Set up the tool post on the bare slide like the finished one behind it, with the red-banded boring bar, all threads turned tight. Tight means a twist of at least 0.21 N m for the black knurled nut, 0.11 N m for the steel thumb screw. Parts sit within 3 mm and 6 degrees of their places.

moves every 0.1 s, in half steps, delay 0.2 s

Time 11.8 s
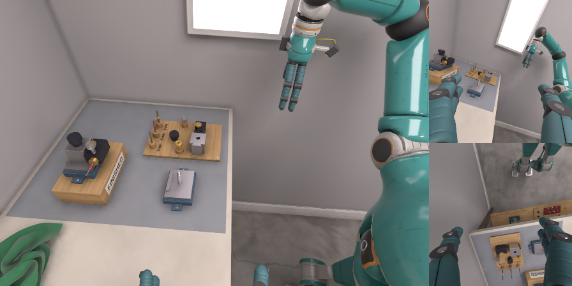C547 R548585384500600500481500402126t500425646i512574647m488574647e618545403 L496581269503507600595470500126t500575645i512426647m488426647e533636186

hold
R500494500e498502505 L500494500
R502480499e495496512 L502478499e503478496
R503464501501500502500e497480513 L504460498501500502500e505458493
R503450501e500464504 L502450499e506446495
R504444498e502456499 L502446499e504442498
R502450499500500500500e503452496 L502450499e504446500
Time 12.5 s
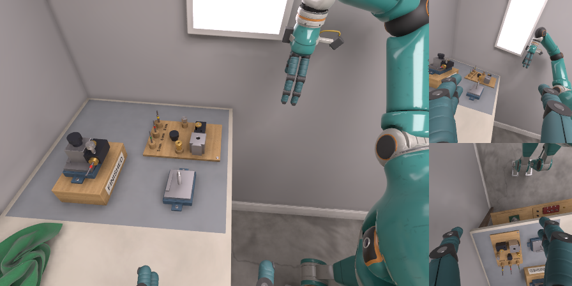C547 R549577384499600500481500402126t500425646i512574647m488574647e617541405 L497573269503507600596471499126t500575645i512426647m488426647e534628185

R500454500e506450495 L503454501e509448500
R500456500e507448492 L501456502e511448499
R498462501e506448490 L498464501e512452501
R496476500e505450493 L496478500e517462503
R494494501499500498500e501466497 L494498501499500498500e518478500
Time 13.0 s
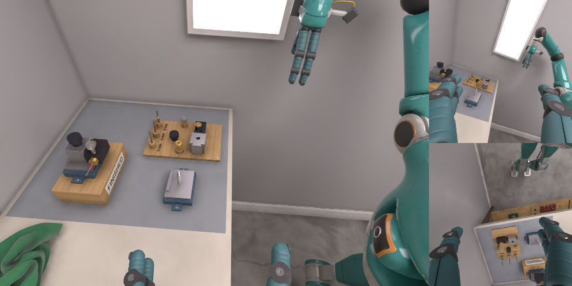C547 R549564383499600500481500402126t500425646i512574647m488574647e619527403 L497559269503507600596471499126t500575645i512426647m488426647e536614185

R496506502e496488500 L496508500
hold
hold
R502494499
hold
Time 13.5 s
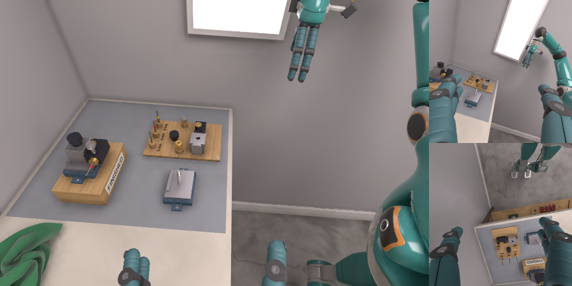C547 R548564384500600500481500402126t500425646i512574647m488574647e618523402 L496560269503507600595470499126t500575645i512426647m488426647e538611185

B504503494
B513509482
L496500500 B524516468
B534522455
B541526445
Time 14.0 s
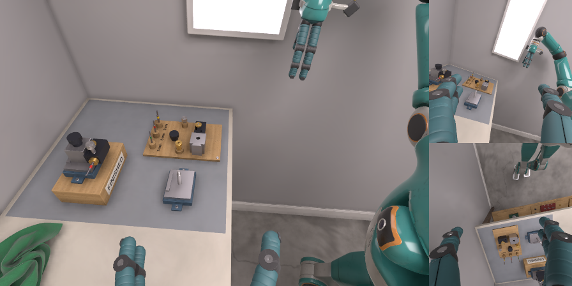C547 R549564385500600500476500403126t500425646i512574647m488574647e619523400 L491559273508507599595471495126t500575645i512426647m488426647e528611187

B546529438
B547530436
R498500501 B546529438
B542526444
L503498501 B536522452
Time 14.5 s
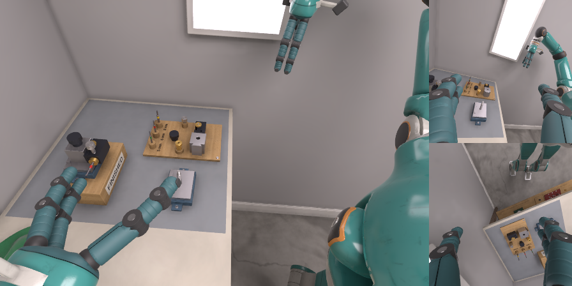C547 R545564391500600500454500411126t500425646i512574647m488574647e618523390 L463560295530507595592470473126t500575645i512426647m488426647e481611203

B526517464
B516510478
B506504491
hold
hold
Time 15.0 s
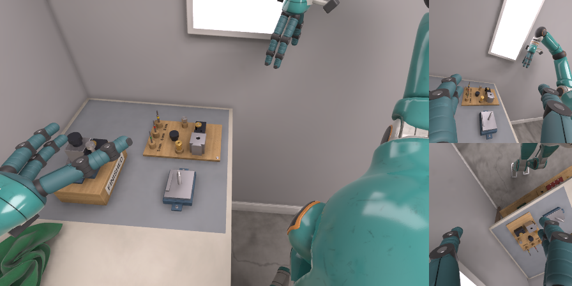C547 R544564395500600500444500417126t500425646i512574647m488574647e616523385 L452560310541507591588470462126t500575645i512426647m488426647e458611216

hold
hold
hold
hold
hold
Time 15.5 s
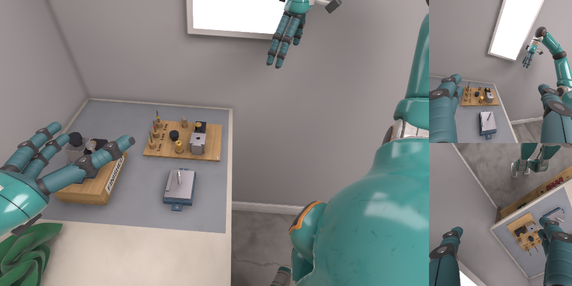C547 R544564395500600500444500417126t500425646i512574647m488574647e617523385 L452560309541507591588470463126t500575645i512426647m488426647e459611216

R500500500
L503494501503500496500
L507486501503502489500e502500495
L513478503507502483500e501496488
L514470502510502475500e502498486
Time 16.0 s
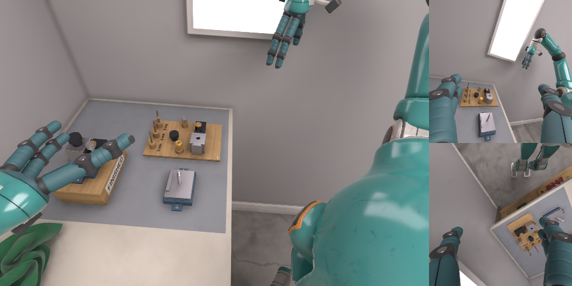C547 R544564395500600500444500417126t500425646i512574647m488574647e617523385 L453557309542503591586466461126t500575645i512426647m488426647e459611215

L516464501512504467500e503500485
L516456501513504460500e504498482
L515452499511506452500e505496479
L508450498512506444500e504496478
L498452496512506435500e506496477
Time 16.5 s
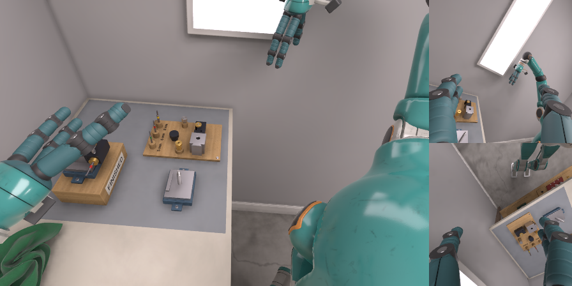C547 R544564395500600500444500417126t500425646i512574647m488574647e617523385 L457547309543481588570445454126t500575645i512426647m488426647e459610211

L487456497508506428500e507496474
L475464499507506422500e507494474
L462480504505504417500e509494473
L449496506500502412500e509492473
L442516510496502410500e509492473
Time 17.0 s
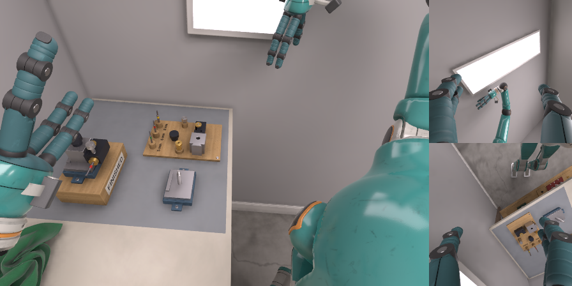C547 R544564395500600500444500417126t500425646i512574647m488574647e617523385 L451535310519449584510416447126t500575645i512426647m488426647e461608203

L437540512493500407500
L435560513488496407500
L437582512486492411500
L445600510483490414500e508488476
L457612504480490418500e509490478
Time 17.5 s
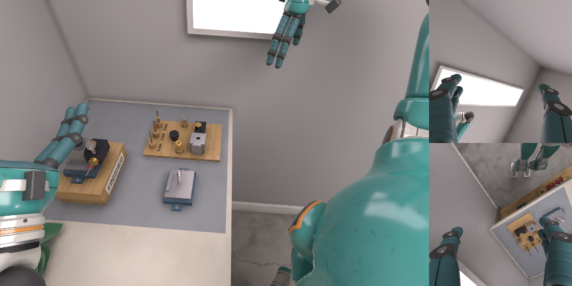C547 R544564395500600500444500417126t500425646i512574647m488574647e617523385 L433551313474461588442433453126t500575645i512426647m488426647e464605196

L470618498479488423500e507488478
L480618492478486430500
L489612488478486439500
L498600483478486448500
L503588483481488458500
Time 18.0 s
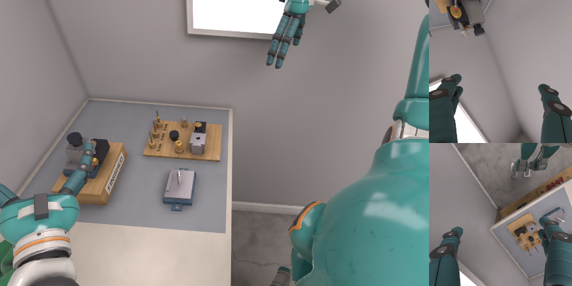C547 R544564395500600500444500417126t500425646i512574647m488574647e617523385 L426580312452500588416470454126t500575645i512426647m488426647e466603190

L508570485485490467500
L506552486487492475500e503498496
L504532491492496484500
L503512496
hold
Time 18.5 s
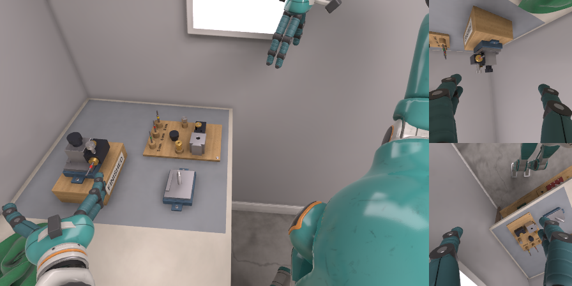C547 R544564395500600500444500417126t500425646i512574647m488574647e617523385 L427598308449525582414489450126t500575645i512426647m488426647e466601188

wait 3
L500500500
R504502503
R509506509500498500500
R516512519499496503500
R524518526497492504500e527522513
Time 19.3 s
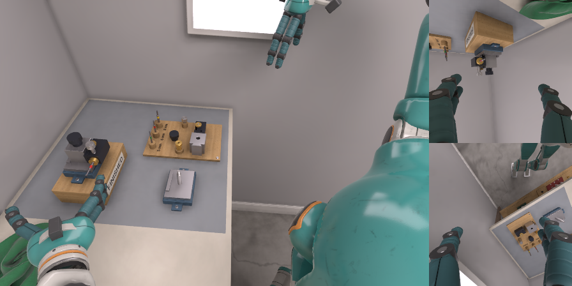C547 R545564395500600500444500417126t500425646i512574647m488574647e617524386 L427598308449525582414489450126t500575645i512426647m488426647e467601188

R529526530497490504500e533528517
R532534531496488505500e534540523
R533546533496484505500e535552529
R530556532494478505500e533564533
R523566527494472505500e527572535
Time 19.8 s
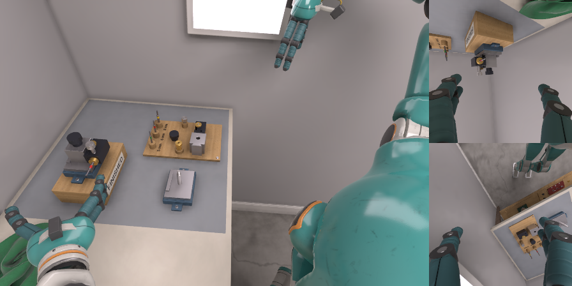C547 R553573404496600496454495411126t500425646i512574647m488574647e626534392 L427599308449526582414489450126t500575645i512426647m488426647e467601188

R511578517493468504500e517582541
R498584505492462506500e505586540
R486590494492454506500e493590539
R467590479493448508500e474594541
R451586462495442507500e455594539
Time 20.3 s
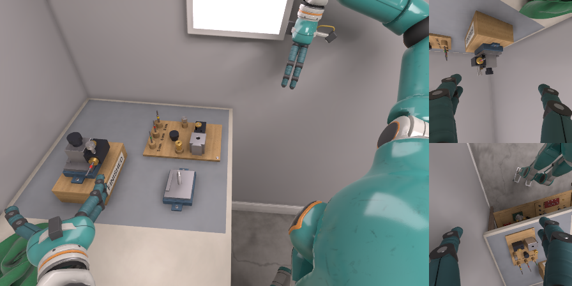C547 R555592407493599488482487403126t500425646i512574647m488574647e630557402 L427598308449526582414489450126t500575645i512426647m488426647e467601188

R442584449497438508500e440592533
R433572435498434510500e429582528
R427560423501432511500e419570521
R427552414504430512500e406562514
R428540409506430512500e403550507
